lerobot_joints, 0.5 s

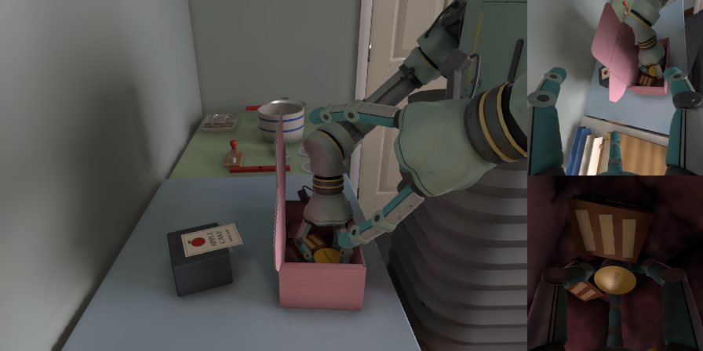R joints 42 14 -67 110 91 -122 -58, 369 31 23, 0 21 -98, -100 2 0, 50, tips 0 -33 146, 30 17 146, -28 16 146. L joints 5 66 17 144 -107 79 -125, 367 232 321, 48 -67 -56, -86 -50 -14, 142, tips 0 82 147, 71 -41 147, -71 -41 147. Torso joints 418. Base. Camera 466 610 509, 4 -90 -44, -100 -2 -5
{"right_j1.pos": 41.6, "right_j2.pos": 13.7, "right_j3.pos": -66.6, "right_j4.pos": 110.1, "right_j5.pos": 90.6, "right_j6.pos": -121.9, "right_j7.pos": -58.2, "right_grip.pos": 35, "right_thumb_x.pos": 0.0, "right_thumb_y.pos": -33.1, "right_thumb_z.pos": 146.4, "right_index_x.pos": 29.6, "right_index_y.pos": 16.8, "right_index_z.pos": 146.1, "right_middle_x.pos": -28.0, "right_middle_y.pos": 16.1, "right_middle_z.pos": 146.4, "left_j1.pos": 5.3, "left_j2.pos": 65.6, "left_j3.pos": 17.2, "left_j4.pos": 143.5, "left_j5.pos": -107.3, "left_j6.pos": 78.9, "left_j7.pos": -124.8, "left_grip.pos": 100, "left_thumb_x.pos": 0.0, "left_thumb_y.pos": 82.0, "left_thumb_z.pos": 146.6, "left_index_x.pos": 71.1, "left_index_y.pos": -41.0, "left_index_z.pos": 146.5, "left_middle_x.pos": -71.1, "left_middle_y.pos": -41.1, "left_middle_z.pos": 146.5, "t1.pos": 417.6, "forward.pos": 0.0, "left.pos": 0.0, "turn_left.pos": 0.0}

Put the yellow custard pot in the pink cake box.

{"right_j1.pos": 41.4, "right_j2.pos": 13.9, "right_j3.pos": -66.6, "right_j4.pos": 110.2, "right_j5.pos": 90.3, "right_j6.pos": -121.8, "right_j7.pos": -58.3, "right_grip.pos": 41, "right_thumb_x.pos": 0.0, "right_thumb_y.pos": -37.9, "right_thumb_z.pos": 146.7, "right_index_x.pos": 33.6, "right_index_y.pos": 19.1, "right_index_z.pos": 146.2, "right_middle_x.pos": -32.8, "right_middle_y.pos": 18.6, "right_middle_z.pos": 146.8, "left_j1.pos": 5.4, "left_j2.pos": 65.6, "left_j3.pos": 17.2, "left_j4.pos": 143.5, "left_j5.pos": -107.3, "left_j6.pos": 78.9, "left_j7.pos": -124.8, "left_grip.pos": 100, "left_thumb_x.pos": 0.0, "left_thumb_y.pos": 82.0, "left_thumb_z.pos": 146.6, "left_index_x.pos": 71.1, "left_index_y.pos": -41.1, "left_index_z.pos": 146.5, "left_middle_x.pos": -71.1, "left_middle_y.pos": -41.1, "left_middle_z.pos": 146.5, "t1.pos": 417.5, "forward.pos": 0.1, "left.pos": 0.0, "turn_left.pos": 0.0}
